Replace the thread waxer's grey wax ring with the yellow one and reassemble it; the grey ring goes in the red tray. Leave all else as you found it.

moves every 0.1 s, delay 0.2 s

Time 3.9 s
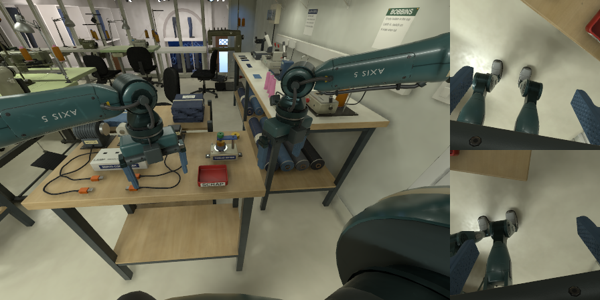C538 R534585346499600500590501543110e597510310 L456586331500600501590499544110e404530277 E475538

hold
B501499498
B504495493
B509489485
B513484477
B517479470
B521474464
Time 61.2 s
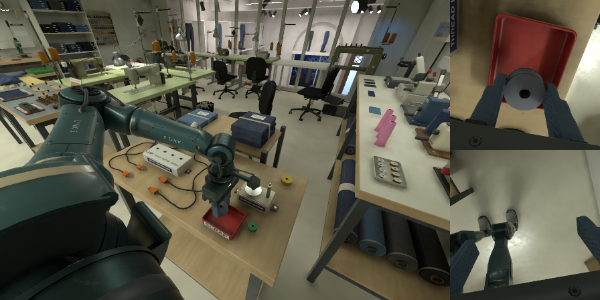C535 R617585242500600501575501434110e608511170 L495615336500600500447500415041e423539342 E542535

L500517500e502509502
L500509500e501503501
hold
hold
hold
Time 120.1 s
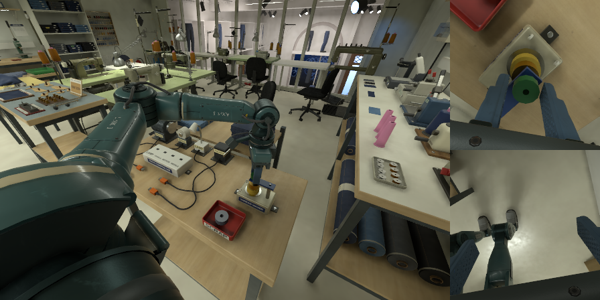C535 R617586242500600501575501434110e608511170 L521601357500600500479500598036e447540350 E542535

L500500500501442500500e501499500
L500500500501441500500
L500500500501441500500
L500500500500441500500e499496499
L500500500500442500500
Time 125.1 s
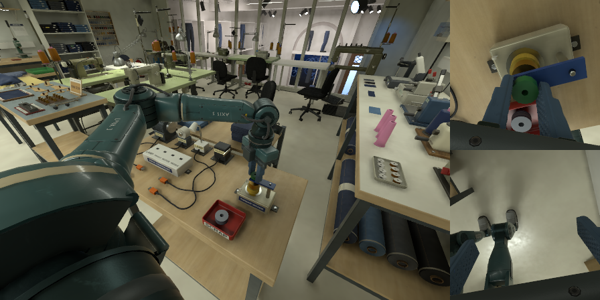C535 R617586242500600501575501434110e608511170 L521601357500600500549500413027e446541350 E542535

hold
L500498501
L500490500
L498481499500498500540
L487476494500487500540e488488497
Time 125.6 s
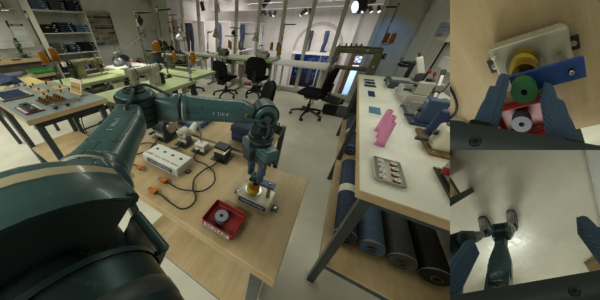C535 R617586242500600501575501434110e608511170 L521600357500600500548500412036e446541350 E542535

L475473488500475500540
L467474484500468500540
L465476483500467500534
L465479483500468501500
L468482484500471501500
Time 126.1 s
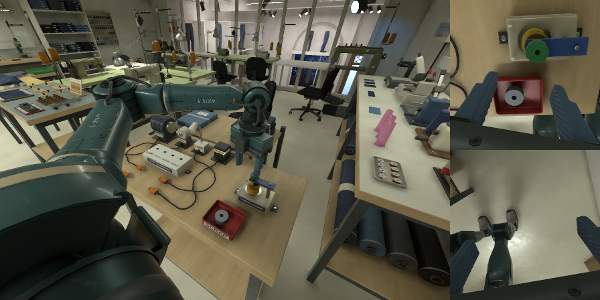C535 R617586242500600501575501434110e608511170 L512588352500600500573500431063e437537348 E542535

L477486489500479500500
L486491493500487500500
L493497497499494501500
L498499499
L500500500
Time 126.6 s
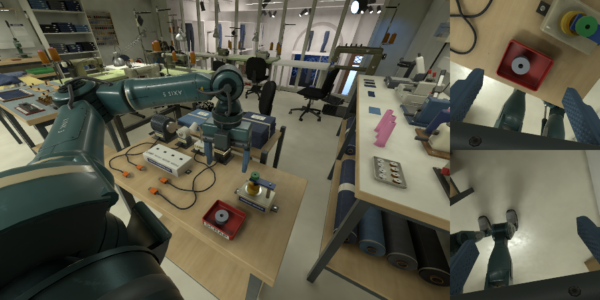C535 R617586242500600501575501434110e608511170 L497580345500600501595500470088e423537342 E542535

hold
hold
hold
hold
hold
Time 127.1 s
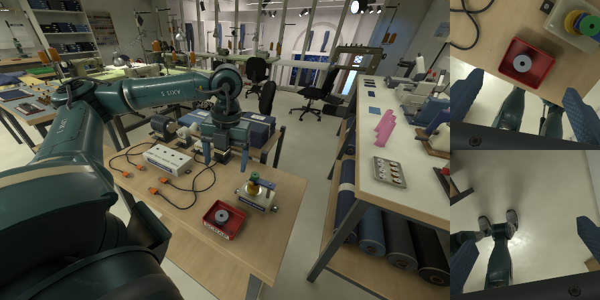C535 R617586242500600501575501434110e608511170 L497580345500600500596500472088e423537342 E542535

hold
hold
hold
hold
hold
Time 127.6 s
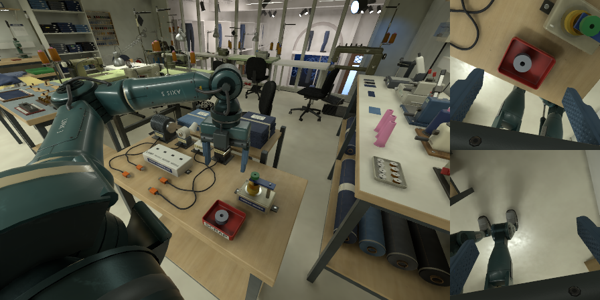C535 R617586242500600501575501434110e608511170 L497580345500600500596500472088e423537342 E542535

done
